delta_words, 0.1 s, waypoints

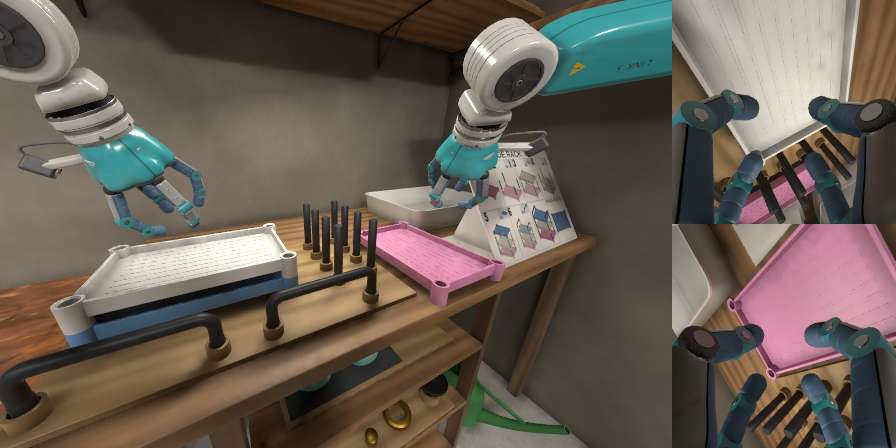R 214 89 417, 14 79 60, -80 44 -40, 42, tips 0 -28 123, 28 0 123, 0 28 123, -28 0 124. L -238 99 324, 9 87 49, -85 -18 49, 50, tips 0 32 123, 32 0 123, 0 -32 123, -32 0 123. Base. Head -21 20. Camera 279, 0 34 94, 100 0 0

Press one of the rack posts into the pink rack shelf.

R left 1 tipaway 0 close 1t500499500i500500500m500500500r500500500 L left 1 away 1 tipaway 0 open 1t500501500i501500500m500499500r499500500 B496494570 E501500
